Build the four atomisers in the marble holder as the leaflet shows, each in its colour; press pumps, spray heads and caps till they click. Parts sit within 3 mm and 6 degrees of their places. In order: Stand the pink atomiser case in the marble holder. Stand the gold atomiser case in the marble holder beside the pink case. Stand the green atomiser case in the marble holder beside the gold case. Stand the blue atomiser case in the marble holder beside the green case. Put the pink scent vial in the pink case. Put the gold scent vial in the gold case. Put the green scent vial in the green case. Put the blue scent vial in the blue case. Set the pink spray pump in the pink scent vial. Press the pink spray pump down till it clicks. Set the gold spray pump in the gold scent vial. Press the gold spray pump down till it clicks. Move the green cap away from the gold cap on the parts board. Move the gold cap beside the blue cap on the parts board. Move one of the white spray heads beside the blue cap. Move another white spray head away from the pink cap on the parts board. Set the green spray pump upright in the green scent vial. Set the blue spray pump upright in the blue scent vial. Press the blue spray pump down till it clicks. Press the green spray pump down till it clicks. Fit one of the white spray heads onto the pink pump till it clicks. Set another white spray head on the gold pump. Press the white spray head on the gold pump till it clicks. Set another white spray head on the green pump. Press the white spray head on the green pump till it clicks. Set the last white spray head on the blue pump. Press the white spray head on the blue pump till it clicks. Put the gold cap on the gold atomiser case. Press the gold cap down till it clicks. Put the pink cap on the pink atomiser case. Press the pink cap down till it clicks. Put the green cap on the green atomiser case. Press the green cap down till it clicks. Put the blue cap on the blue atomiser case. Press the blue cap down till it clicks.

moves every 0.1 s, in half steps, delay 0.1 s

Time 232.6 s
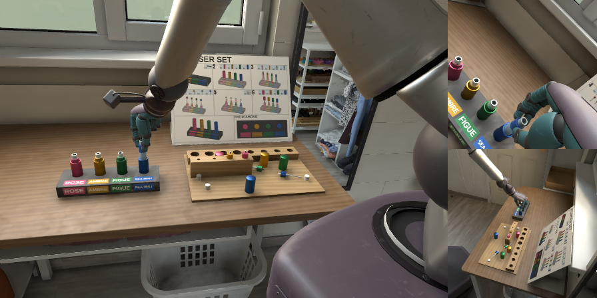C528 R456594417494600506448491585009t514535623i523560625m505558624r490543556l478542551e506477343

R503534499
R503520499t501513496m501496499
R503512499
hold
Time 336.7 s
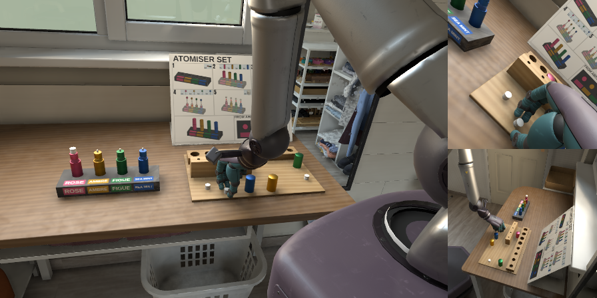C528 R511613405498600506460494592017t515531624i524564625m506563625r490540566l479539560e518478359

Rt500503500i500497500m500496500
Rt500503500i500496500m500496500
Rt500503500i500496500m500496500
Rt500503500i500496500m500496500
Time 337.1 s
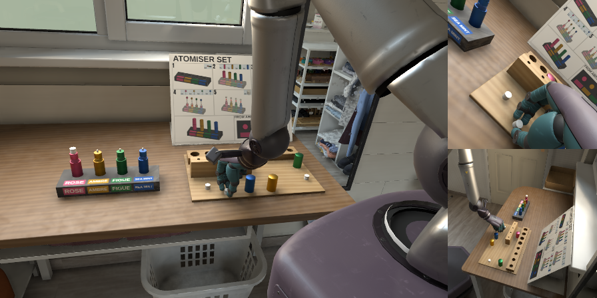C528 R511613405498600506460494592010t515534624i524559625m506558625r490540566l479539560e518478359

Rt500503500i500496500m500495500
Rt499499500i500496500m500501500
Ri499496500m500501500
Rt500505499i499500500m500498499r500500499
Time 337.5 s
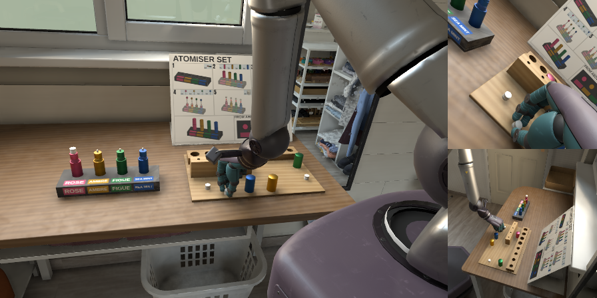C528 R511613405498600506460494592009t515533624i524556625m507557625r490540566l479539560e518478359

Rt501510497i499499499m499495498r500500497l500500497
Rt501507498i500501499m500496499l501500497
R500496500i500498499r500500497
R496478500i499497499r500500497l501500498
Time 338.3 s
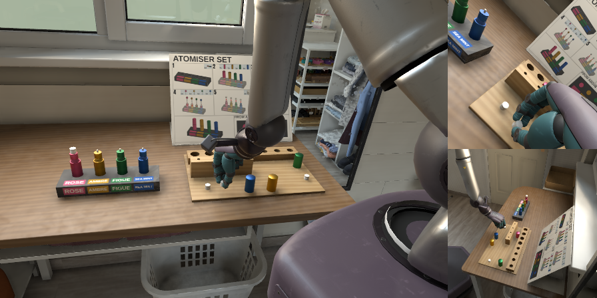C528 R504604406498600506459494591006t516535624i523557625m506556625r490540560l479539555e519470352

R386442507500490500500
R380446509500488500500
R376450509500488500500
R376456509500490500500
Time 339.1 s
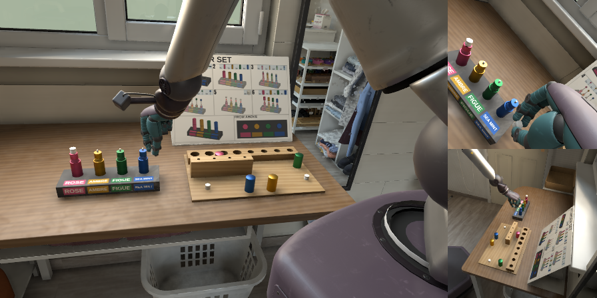C528 R459587409497600505447494584006t516535624i523557625m506556625r491541559l479540554e508470336

R373476510500490500500
R376484509501490503500
R386496507501492503500
R417512505
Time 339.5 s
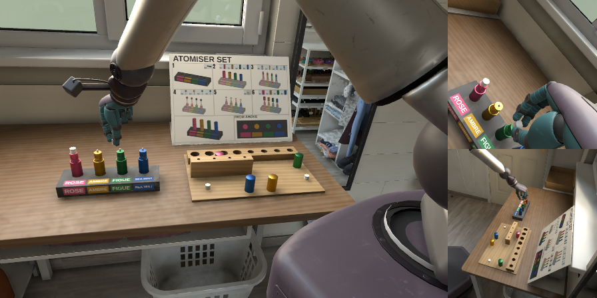C528 R436584411497600505442494581006t516535624i523557625m506556625r491541559l479540554e501478336

R453524503500496500500t499506499r499501499l500501499
R482522501
Rt499505499m500497499
hold
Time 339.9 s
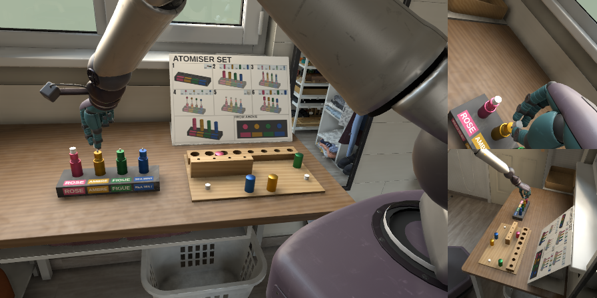C528 R430588412497600505440495580006t515535624i523557625m506556625r490542558l478541553e497483337

hold
hold
hold
R502496501
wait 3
R504502502502500501500t499507498m500496498
R504506502504500502500t500512496i499495498m500493497
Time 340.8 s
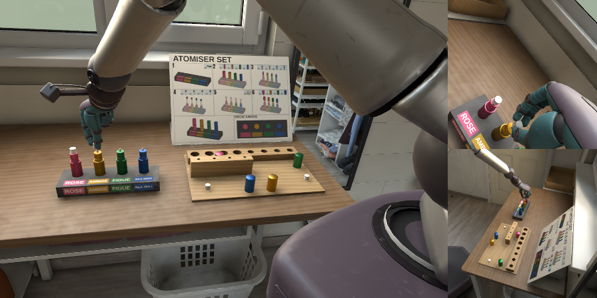C528 R430588412497600505440494580006t515535624i523557625m506556625r490542558l478541553e497483337

R504510500t500516494i499493498m500492496r500501499l500500499
R503508499r500501498
R503506499m499491496l500500498
R503504499
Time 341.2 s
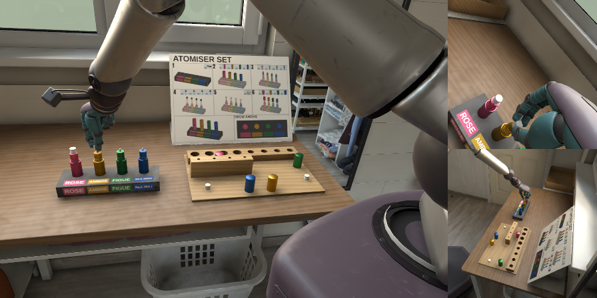C528 R430590412496600507440493580004t515536624i524556625m507556625r490542557l478541552e496484336

R503504499t501515495r500501499
Rt501516495i499493497
Rt501518493i498491496m500490495
Rt501520492m500489494
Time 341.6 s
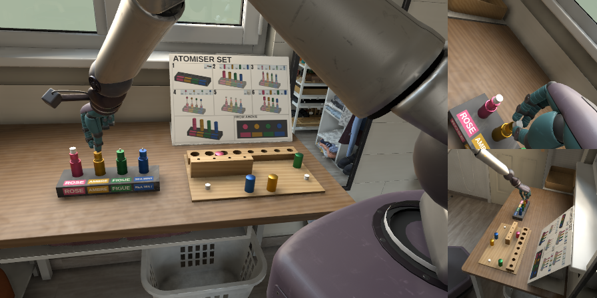C528 R430590412496600507440492580004t515537624i524556625m506555625r490543556l478541551e496485337

Rt502521491i498491496m499488494l501501500
hold
R505508498506500502500
R506514496510500507500
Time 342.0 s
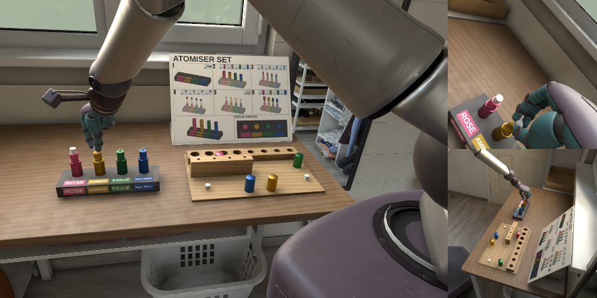C528 R430590412496600507441492580002t515538623i524557625m505554625r490543556l478542551e495485336

R508520492513500510500t501519493i497489496m500490495
R508522492513500510500
R507522494505500504500
R505522498495500496500
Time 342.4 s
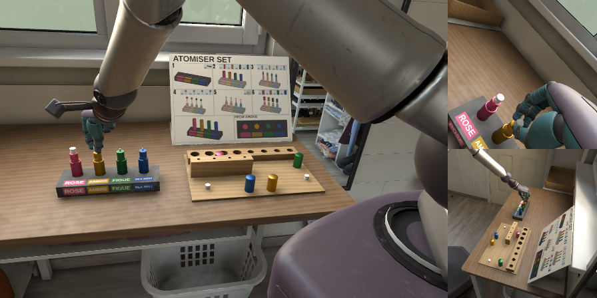C528 R430592411490598515441482579002t515539623i524557625m505554624r490543556l478542551e493486332

R504522502484500487500i498487495
R503520503479500482500
R504518502
R505512498495500496500t503518492i496489496
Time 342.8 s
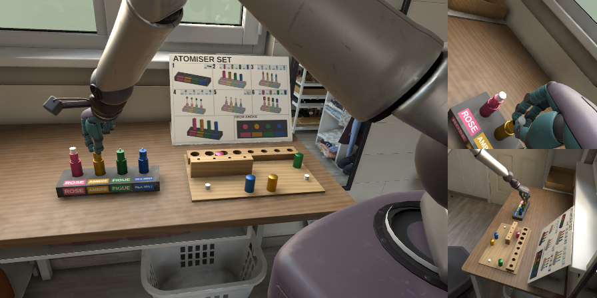C528 R430593412497600506440493580000t515541623i525557625m505549622r490543556l478542551e495487337

R506510496502500501500
Ri496488496m501496499
hold
hold
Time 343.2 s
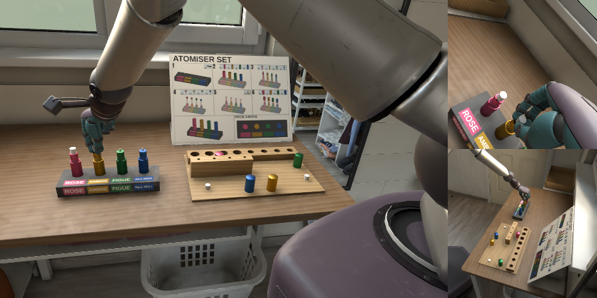C528 R430593412496600507440492580000t515544622i525559626m505547622r490543556l478542551e494487337

Rt503515494i496484494
R507508499t503515494i497486495m500497499
R507504499
R504500500
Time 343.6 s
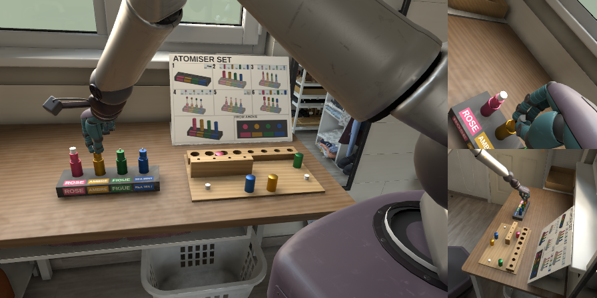C528 R430593412496600507440492580000t514544622i525558626m506546621r490543556l478542551e494487336

R504498500t503516493m500497498
R504496502
hold
Ri495486494
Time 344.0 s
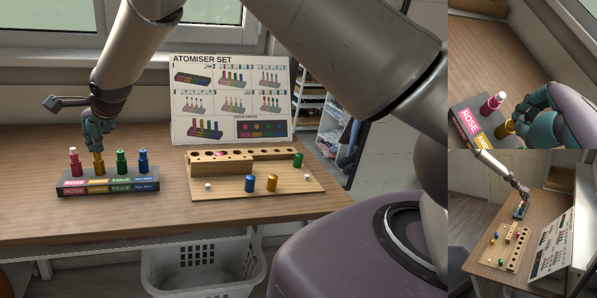C528 R430592412496600507441492580000t516544622i526558626m506545620r490543556l478542551e495486336

hold
hold
R503500499t501516493
R503498499
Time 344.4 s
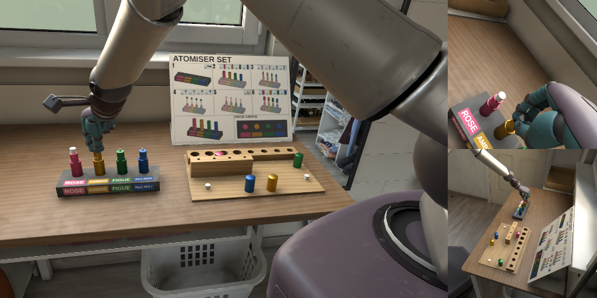C528 R430592412496600507440492580000t517544622i525559626m506544620r490543556l478542551e495486337

R503496499
hold
Rt500513495i497486495m500500501
Rt500509496i497488496m500501502
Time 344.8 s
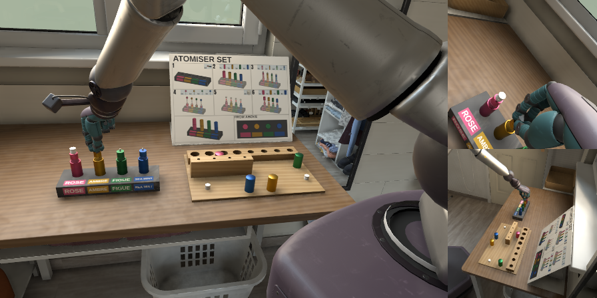C528 R430592412497600507440493580000t517545622i525559626m506544620r490543556l478542551e495486336

hold
Rt500510496
R502498501
hold
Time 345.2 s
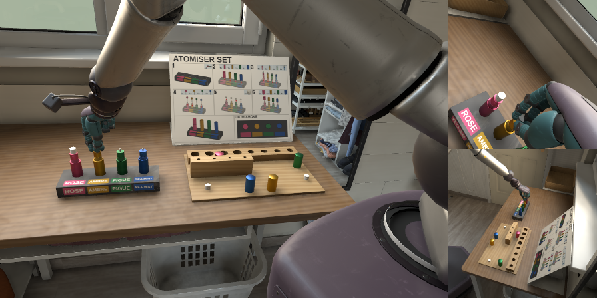C528 R430592412497600507440493580000t517544622i525559626m505544621r490543556l478542551e495486336

hold
R503498499
Rt500507497i498492497
Rt500502499i499498499m500501500
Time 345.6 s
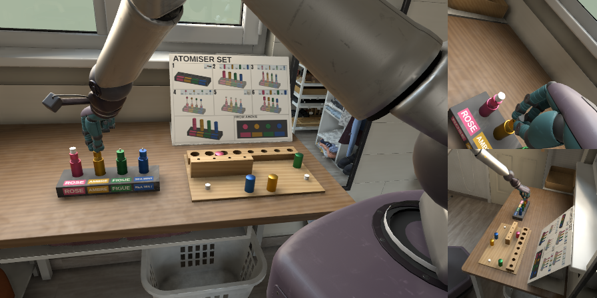C528 R430592412497600507440493580000t517544622i526559627m505544621r490543556l478542551e495486336

Rt500498500i500501500m500502500
Rt500496500i499503500m500504500
Rt499493501i499505500m500511502r500499501l500500501
Rt498486502i498509499m501522504r500498503l500498503
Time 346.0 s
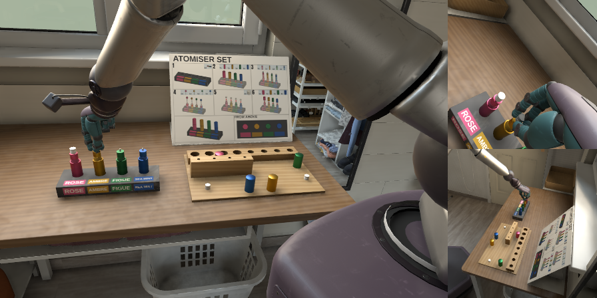C528 R430592412497600507440493580000t518541622i526564627m505547620r490543556l478542551e495486336

Rt498487502i498508498m501526505r500497505l501497504
Rt498490501i497504497m502524504r500498506l500499503
Ri497500497m501517502r500500504l500500502
Ri499497500m500503501r500500502l500500502
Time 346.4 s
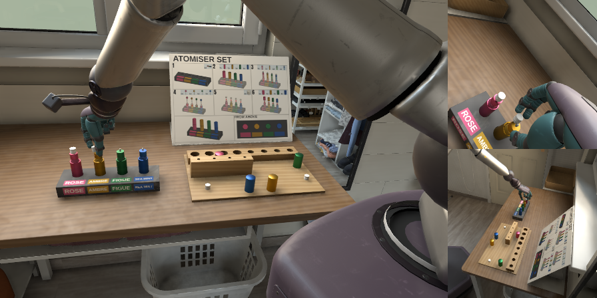C528 R430592412497600507440493580030t515528624i523571624m507575625r490540562l478540555e495486336

Ri500497501m500494500r500500502
Rt500499500i501497501m500491500r500500502l500500502
Rm500493500r500500502
Rr500500502l500500502
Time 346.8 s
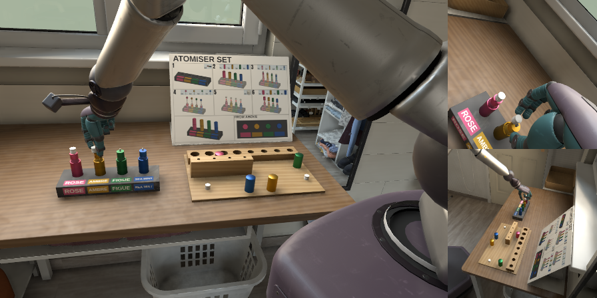C528 R430592412497600507440493580027t515527624i524568625m507569625r490541564l478540557e495486336

R503494499
R503486499
R503474499l501500501
R503460499
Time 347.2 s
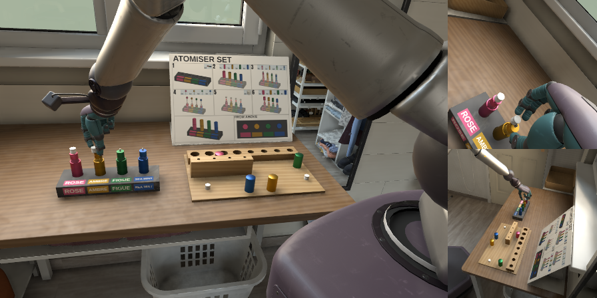C528 R430590412497600507440493580026t515526624i524568625m506567626r490540566l478540559e496484336

R503450499
R503450499l500499501
R504460500
R502474501
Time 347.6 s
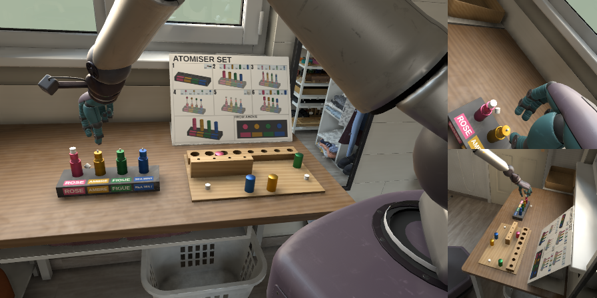C528 R430582412497600507440492580026t515526624i524568625m506567626r490540566l479539560e498480335

hold
hold
R503498499
hold
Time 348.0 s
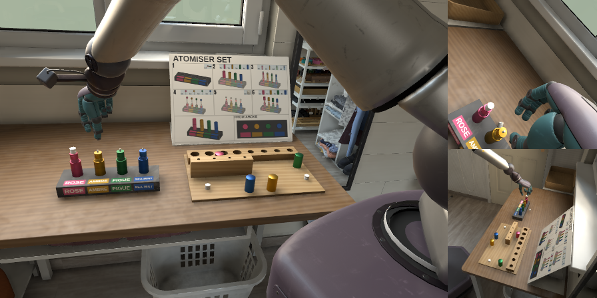C528 R430581412497600507440493580026t515526624i524568625m506567626r490540566l478539560e499479335

hold
hold
hold
hold
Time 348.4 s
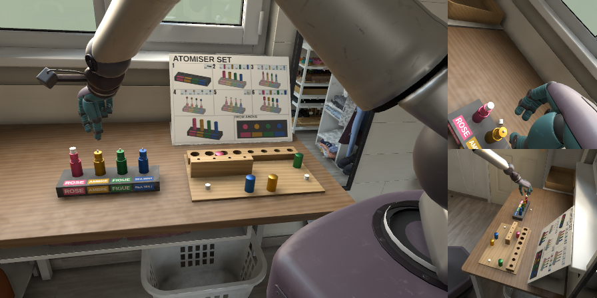C528 R430581412497600507440493580026t515526624i524568625m506567626r490540566l478539560e499479335

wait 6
Ri500500501
Rt500494501i499507502m499495497
Rt500481502i497520502m499482482
Rt500469501i496531500m499476463
Rt500468498i493530497m500482459
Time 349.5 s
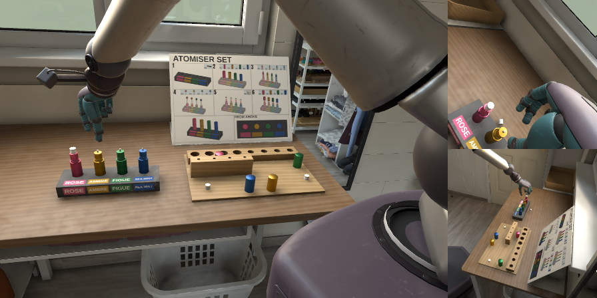C528 R430581412497600507440493580044t515509627i522587628m505549607r490540566l478539560e499479335

Ri493518496m501496471
Rt500490497m501499487
Rm500500494
Ri500502499m500500496
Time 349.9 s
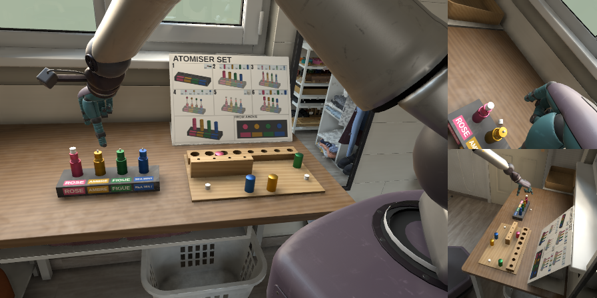C528 R430581412497600507440493580070t515489623i515603624m506543578r490540566l478539560e499479335

hold
hold
R502498501t500502501i500499500
R499496508498492499500t500517501i500489500
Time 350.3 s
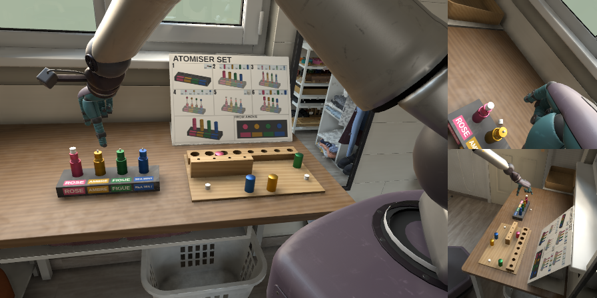C528 R430581412497600507440493580069t515488623i515601625m506544575r490540566l478539560e499479335

R494496519496480498500
R489516535497462497500i500492499
R485540544495446496500t500511500i500491500
R484560547495436496500t500515500i500488500
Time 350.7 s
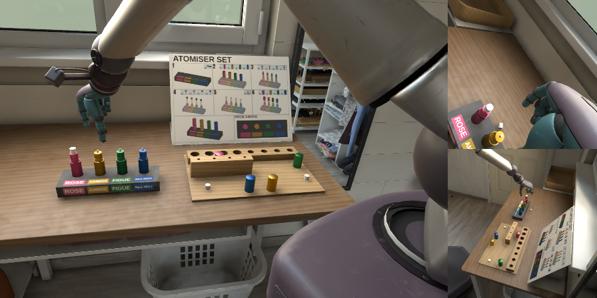C528 R428584417499600504425496567045t515506624i515589625m506544575r490540566l478539560e506482351

R484564547494432498500t500514500i500488500
R486574542494438498500t500511500i500489500
R490582533494448498500t501509500i500488500
R496580520496466500500t500508500i499493500
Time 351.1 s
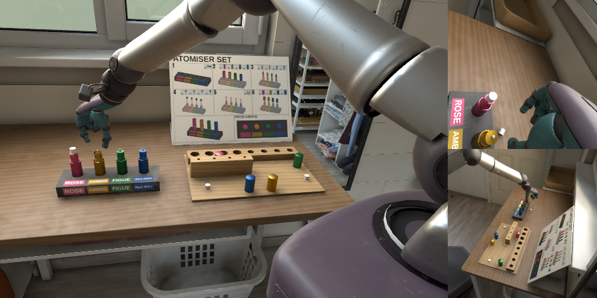C528 R425597424501600501406501534022t515521624i515573626m506544575r490540566l478539560e516502374

R501564507t500502500i500494500
R504536502t500502500i500497500
Rt500502499i500495499m500500499l500500499
R503502499t501510498i501488497m500500497r500500498l501501498
